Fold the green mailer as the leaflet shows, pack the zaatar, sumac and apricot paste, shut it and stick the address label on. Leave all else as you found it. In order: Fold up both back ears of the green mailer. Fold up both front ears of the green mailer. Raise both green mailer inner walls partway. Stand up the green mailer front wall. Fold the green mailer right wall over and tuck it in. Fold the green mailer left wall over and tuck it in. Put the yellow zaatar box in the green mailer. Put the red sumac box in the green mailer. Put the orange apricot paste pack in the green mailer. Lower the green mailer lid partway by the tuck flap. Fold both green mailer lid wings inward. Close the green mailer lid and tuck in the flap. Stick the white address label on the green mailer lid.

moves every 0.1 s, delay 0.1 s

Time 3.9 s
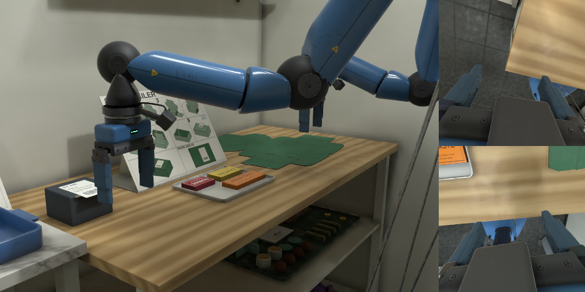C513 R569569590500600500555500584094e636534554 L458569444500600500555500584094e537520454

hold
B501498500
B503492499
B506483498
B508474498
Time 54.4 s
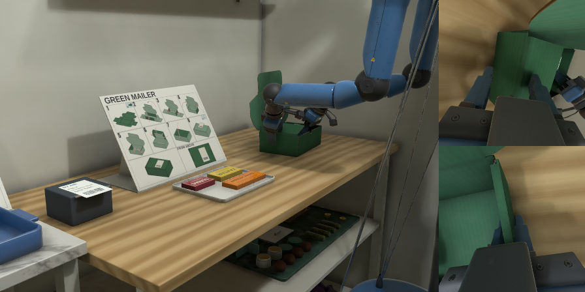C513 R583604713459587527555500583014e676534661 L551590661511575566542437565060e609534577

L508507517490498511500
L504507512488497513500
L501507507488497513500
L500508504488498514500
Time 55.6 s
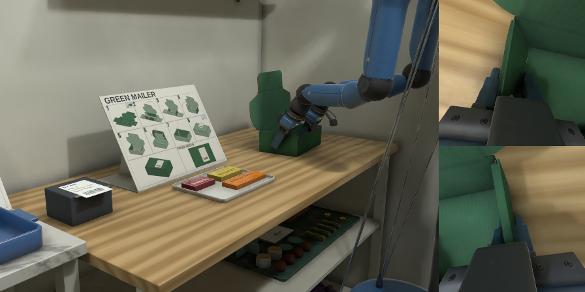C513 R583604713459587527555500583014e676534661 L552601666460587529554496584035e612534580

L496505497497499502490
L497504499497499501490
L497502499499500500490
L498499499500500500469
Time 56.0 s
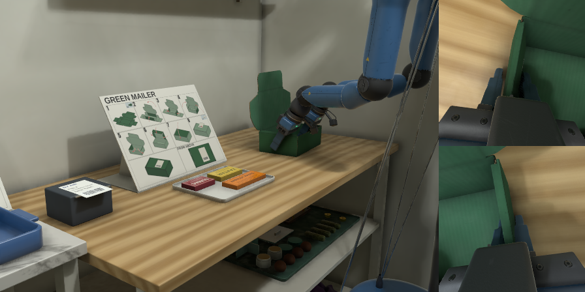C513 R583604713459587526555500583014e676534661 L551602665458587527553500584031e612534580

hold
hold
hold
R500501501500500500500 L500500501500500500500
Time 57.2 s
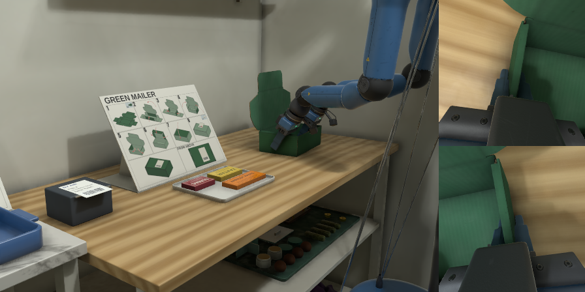C513 R583604713460588526555500584014e676534661 L551602664458587527554500584014e612534579

hold
hold
hold
hold
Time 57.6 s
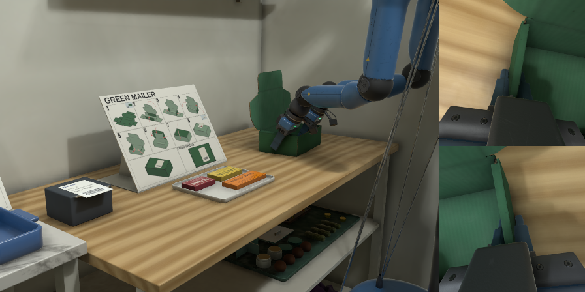C513 R583604713460588526555500584014e676534661 L551602664458587527554500584013e612534579

hold
hold
hold
hold
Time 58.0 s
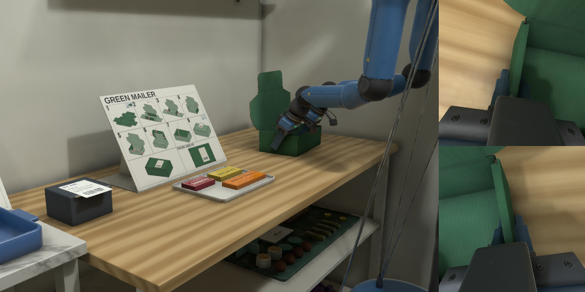C513 R583604713460588526555500584014e676534661 L551602664458587527554500584013e612534579

L500505502499500501504
L500510502498501501500
L500513501498501501500
L500517501497500501500
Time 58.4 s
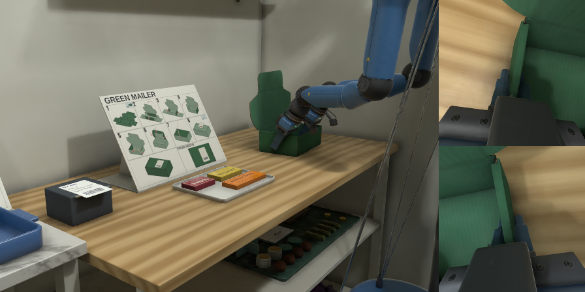C513 R584604713460588527555500583014e676534661 L551602664458586527555501584014e612533580

L500518501497500502504
L500520501497500502500
L499519501498500502504
hold
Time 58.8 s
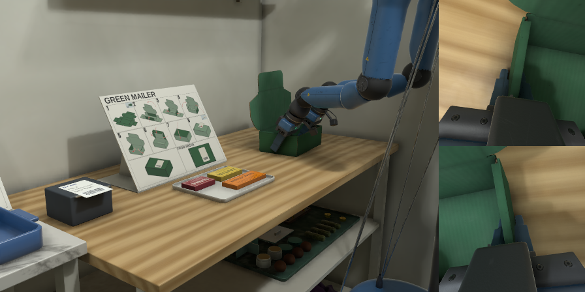C513 R584604713460588527555500583014e675534661 L551604664458587525555502584015e611533582

hold
R497501501500499501531 L499509502501500502530
L499503502503500501500
L499501502
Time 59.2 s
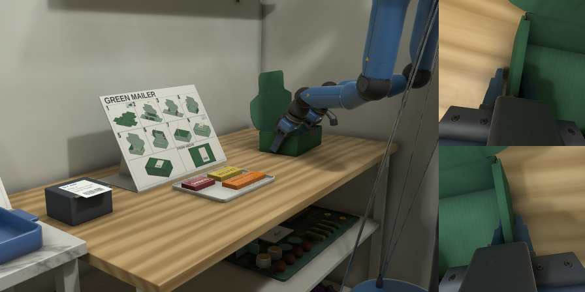C513 R584604713460588526555500583014e676534661 L551604664460588526555500583035e611533581

R499498501500500501500 L499499500500499502500
R504484498499500499500 L504486497499499500500
R509468496498500497500 L510470493498499497500
R513461495495500495500 L513462490497500493500
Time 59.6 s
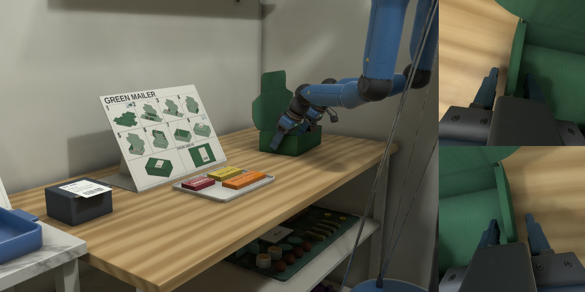C513 R585599712461589525555501584045e677534661 L553599664461588526554500584044e612534580

R516461494492500494500 L513461488496501490500
R516462494490499493500 L512461487497501487500
R515466496490499492500 L511464488497500487500
R509479498494500495500 L506479493498500492500
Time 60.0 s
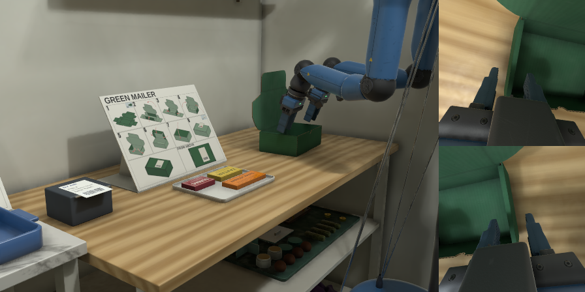C513 R592582709470594513554506584045e678534660 L558582658476595522555494583044e613534577

R503493500498500498500 L501494498
hold
R500499500
hold
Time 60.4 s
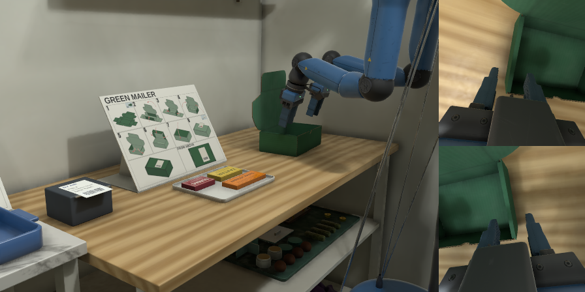C513 R593579709473596510555507583045e677534661 L559578657480596521555493584044e613534578

hold
R501499500 L500499499
hold
hold
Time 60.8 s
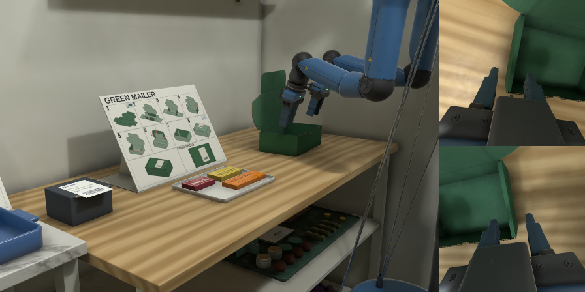C513 R594578709473596510555507583045e677534661 L559578657480596521555493584044e613534578

L501500500
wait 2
R505499499500501500460 L484503481499488497525
R510498499500501499460 L468507463499476495500
R511498498501501499460 L463508457500473494500
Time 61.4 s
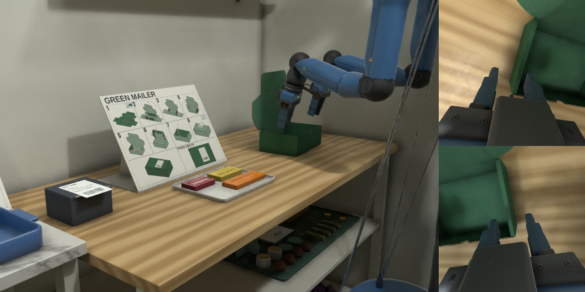C513 R595578709473596510555507583045e677534661 L554579651481597517543492590044e613534577

R511498498501501499500 L463508457500473494500
R512498498501501498466 L464508457499472495500
R512498499501502498500 L464508457499472495500
R511498499 L464507458499473495500
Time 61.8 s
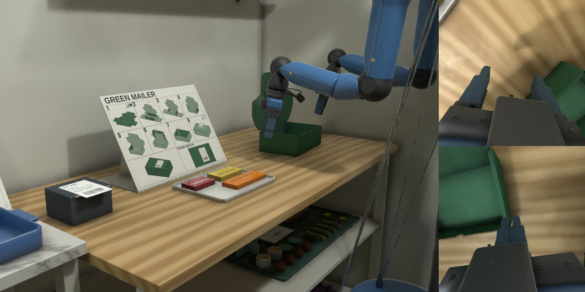C513 R600577708475596512557504582000e681534659 L539583632484598510502490600069e611534577

R511498498501501499500 L464507458499473494500
R511498498501501499500 L464508457499472494500
R511498498501501499500 L463508457499472495500
R512498498501502499500 L464507458498473495500
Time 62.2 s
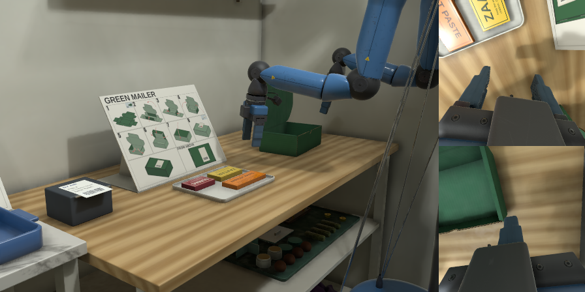C513 R605576707477596513558503581000e684534657 L523586613491599504460493591069e603533579

R512498498 L464507458498473495500
R511499499500501498500 L464507458499472495500
R510498499501501498500 L467506461499474495500
R506499499 L480503476499485497500
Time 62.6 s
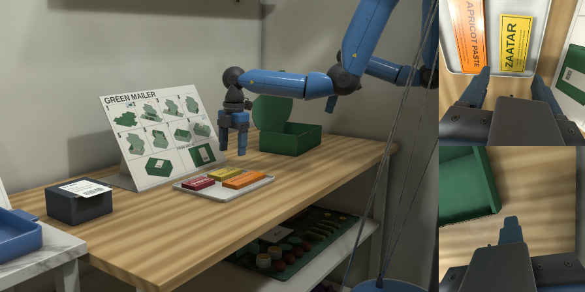C513 R610575707479597515560501580000e687534654 L507590595499600500426499567069e588529579

L493500492500495499500
hold
L501499501
L501500501
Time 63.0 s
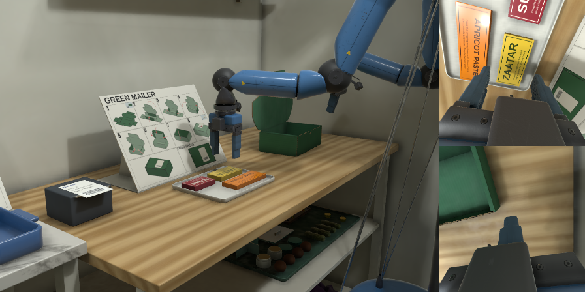C513 R611575707479597516560500580000e688534654 L504590591501600500420501560069e582527578

hold
hold
L499501501
hold
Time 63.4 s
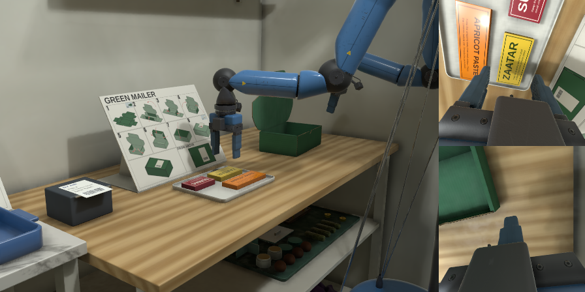C513 R611575707480597516560500580000e688534654 L504591591501600500420501560069e582527578

hold
L501499500
hold
L500510500500501501500
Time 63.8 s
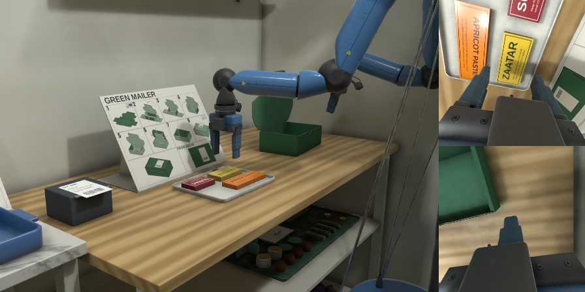C513 R611575707479597516560500580000e688534654 L504590591501600500420501560069e582527578

L500528500500503501500
L500536500500503500500
L500531500
L500519500
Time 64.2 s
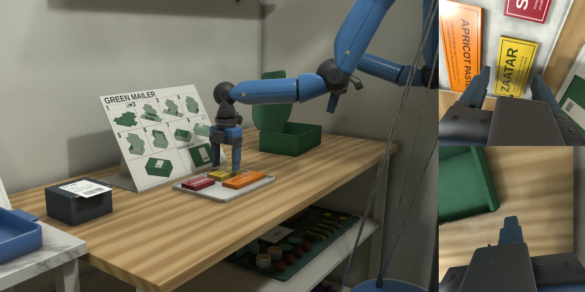C513 R611575707479597516560500580000e688534654 L504602591500600500422500563069e581527578

L500507500
hold
hold
L500500500500501500475
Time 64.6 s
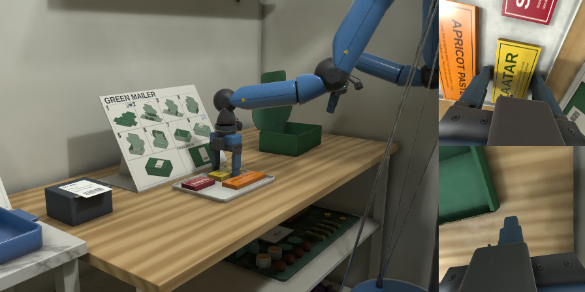C513 R611575707479597516560500580000e688534654 L504606591500600500422500563069e580526579

L500500500
hold
hold
hold
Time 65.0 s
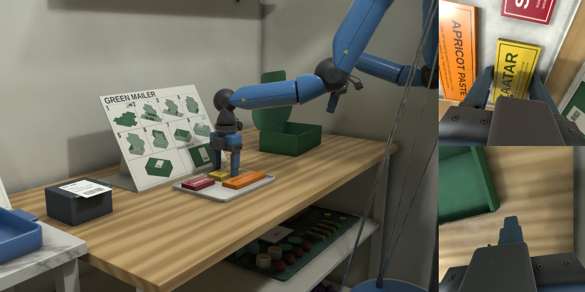C513 R611575707480597516560500580000e688534654 L504606591500600500423500564056e580526579

hold
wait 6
L500499499
hold
hold
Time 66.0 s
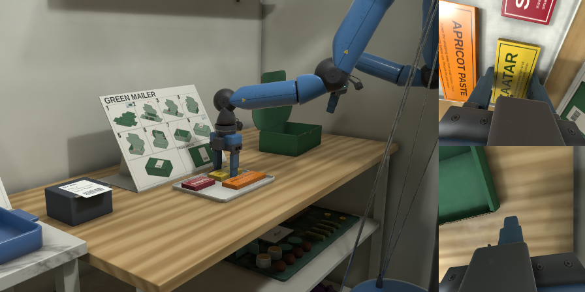C513 R611575707480597516560500580000e688534654 L504606591500600500423500564055e580526579

hold
L500482500
L502465502
L509461509500505501500
L518465518499511501500
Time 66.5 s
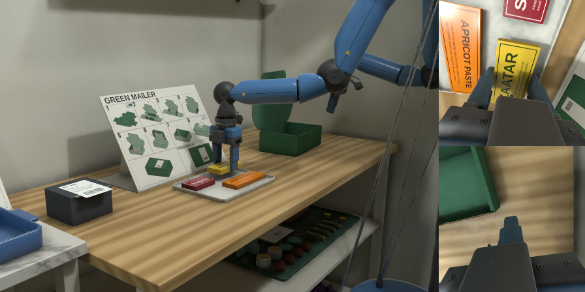C513 R611575707480597516560500580000e688534654 L504598591500600500423500564055e582527578

L528475529499517501500
L536484537499521502500
L539488541500523502500
L538488543500523502500
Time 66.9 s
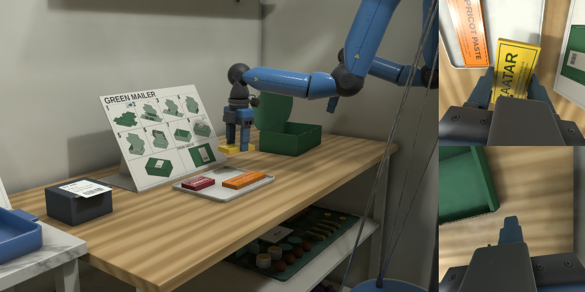C513 R611575707480597516560500580000e688534654 L515587603497600499440499580055e593531580

L537488544500523503500
L536488544501523503500
L535488545501522503500
L534488546501521503500
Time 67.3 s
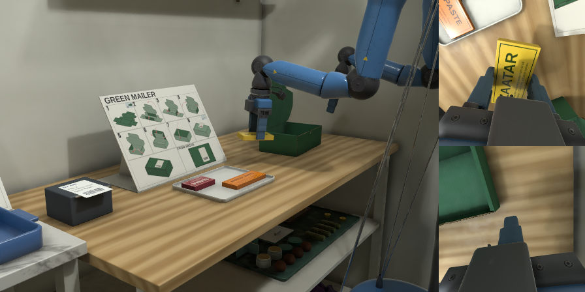C513 R611575707480597516560500580000e688534654 L532581622492600501472497596055e604533580

L533490547501521503500
L533494548500521503500
L532499549500522503500
L531503550500522503500
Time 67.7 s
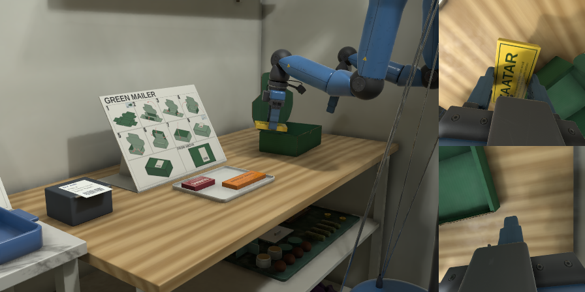C513 R611575707480597516560500580000e688534654 L546577643487599504504496600055e607533583

L530507551500522502500
L530511550499522502500
L529513550499522502500
L526512547499520502500
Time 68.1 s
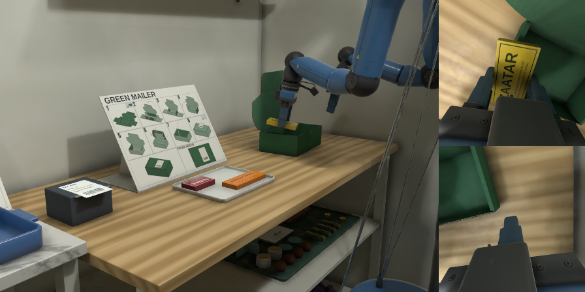C513 R611575707480597516560500580000e688534654 L559580665485599507536499593055e606532591

L516507529500513501500
L506502510
hold
hold
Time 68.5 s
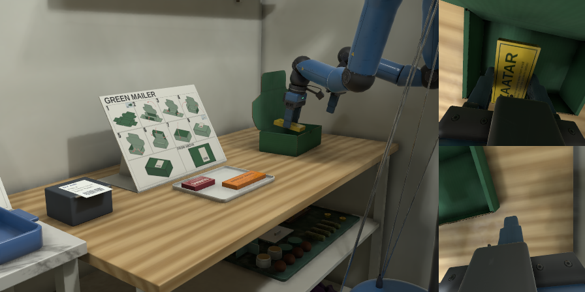C513 R611575707479597515560500580000e688534654 L567584678485598509554501584055e605530599

hold
hold
L497517501496501494500
L494534502492502488500
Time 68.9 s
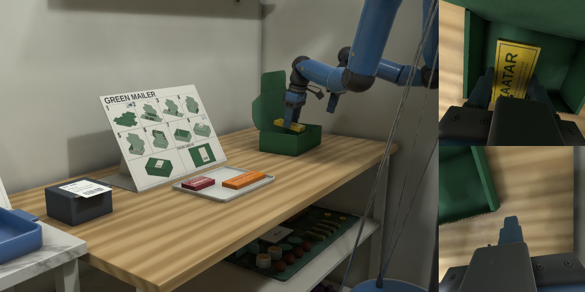C513 R611575707480597516560500580000e688534654 L567584678485598509554500584055e605530598

R500500500 L494540502493501489500
L496539501496500494500
L499530499
L500519499500500500513
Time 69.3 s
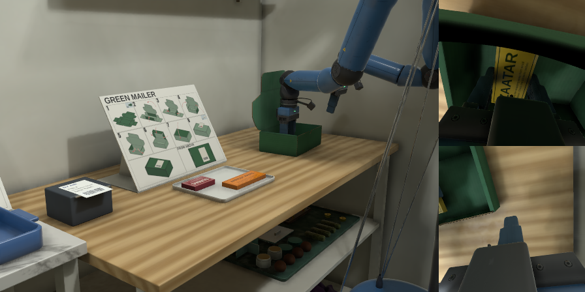C513 R611575707480597516560500580000e688534654 L564601678500600499555501583055e599525608

L501508499
hold
L500500500
hold
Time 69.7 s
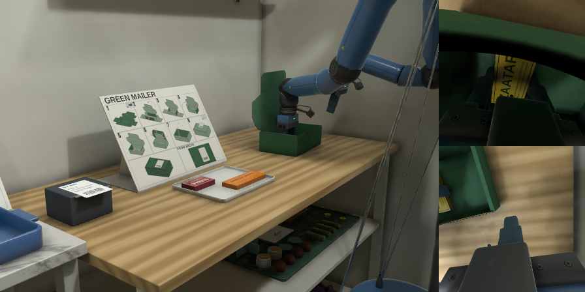C513 R611575707479597516560500580000e688534654 L564606678500600499555501583055e598524610

hold
hold
hold
hold
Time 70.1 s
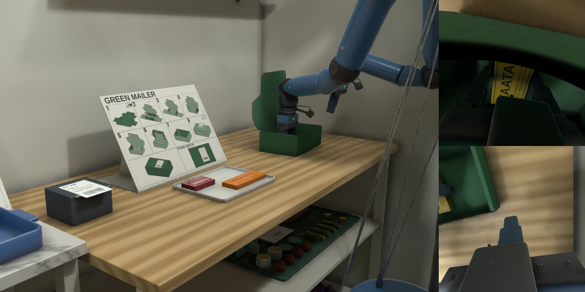C513 R611575707480597516560500580000e688534654 L564606678500600499555501583068e598524610

hold
hold
L501474500502500502500
L500449498504500505500
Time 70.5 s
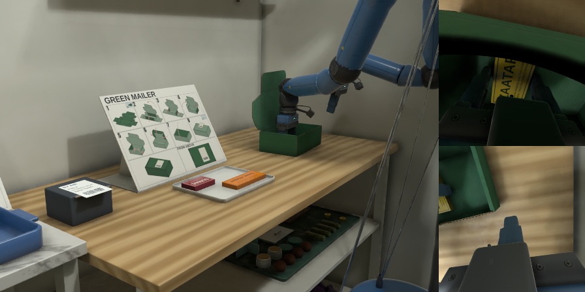C513 R611575707479597516560500580000e688534654 L564606678500600499555501583068e598524610

L496445489507496509500
L489452478509491511500
L477464467507486508500
L466477459505482503500
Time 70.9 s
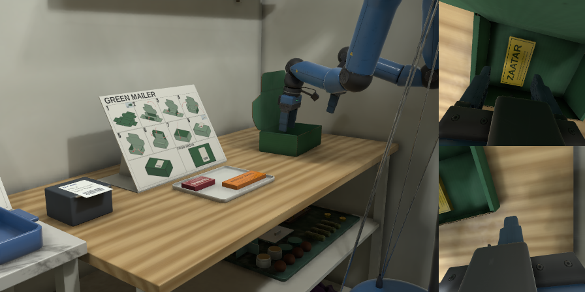C513 R611575707479597515560500580000e688534654 L562584674487599509550499587068e604530596

L461483456505479501500
L461485455504479500500
L462488453503479499500
L463492451503479499500
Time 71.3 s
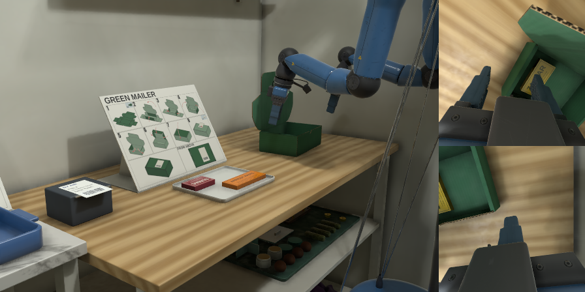C513 R611575707479597516560500580000e688534654 L547575655482598512523492597068e606532586

L465498450502479499500
L466504448501479498500
L467508448500479498500
L468511448500480497500
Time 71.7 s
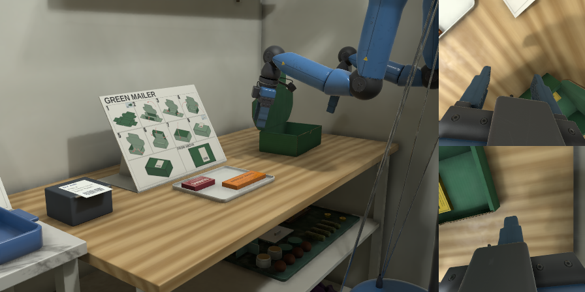C513 R611575707479597516560500580000e688534654 L531574633481598510491488599068e605533581

L467512448500480497500
L466512449499481497500
L466512450499482496500
L465512450500482496500
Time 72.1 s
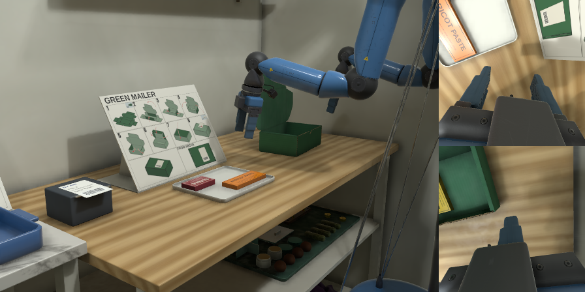C513 R611575707479597516560500580000e688534654 L517579610484599505462489592068e600532579

L464512451500482495500
L464512452499483495500
L463512452499483495500
L463512452500483495500
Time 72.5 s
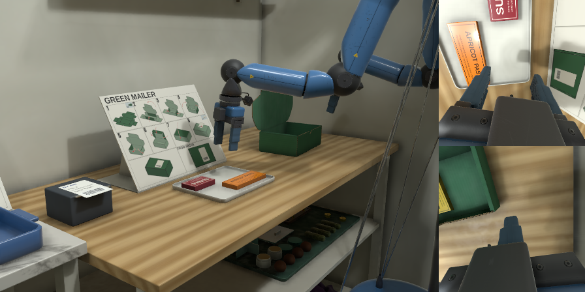C513 R611575707479597516560500580000e688534654 L501584589491600501438493578068e586529577

L464511452500483495500
L467510456499484495500
L479505473499491497500
L493501490500497499500
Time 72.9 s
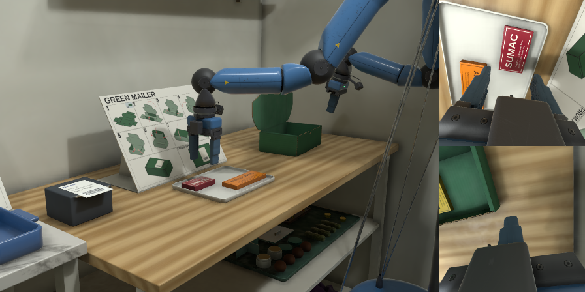C513 R611575707479597516560500580000e688534654 L486590569499600500420499560068e565519571

hold
hold
hold
hold
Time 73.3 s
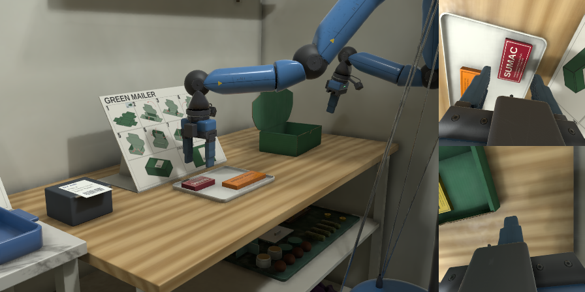C513 R611575707479597516560500580000e688534654 L484590566500600500419500558068e563517570

L498518500500503500500
L498534501500505500500
L499533501
L500522500500501501500
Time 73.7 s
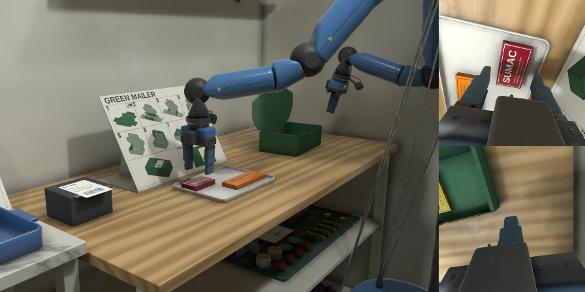C513 R611575707479597516560500580000e688534654 L484598566500600500421500561068e560514570

L501511499
L502504499
L501502499
L501505499
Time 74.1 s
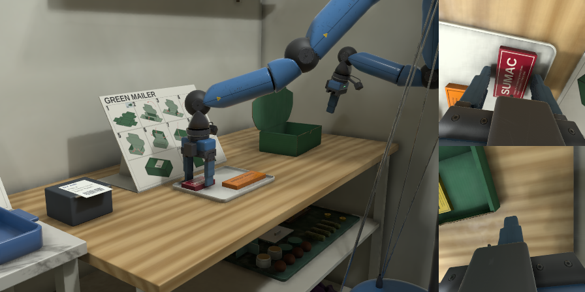C513 R611575707480597516560500580000e688534654 L484604566500600500422500562068e557512570

L500504500
hold
hold
L500499500500500500474
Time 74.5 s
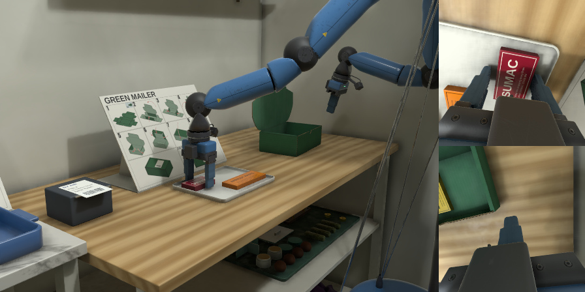C513 R611575707480597516560500580000e688534654 L484606566500600500422500562068e556511570

hold
hold
hold
hold
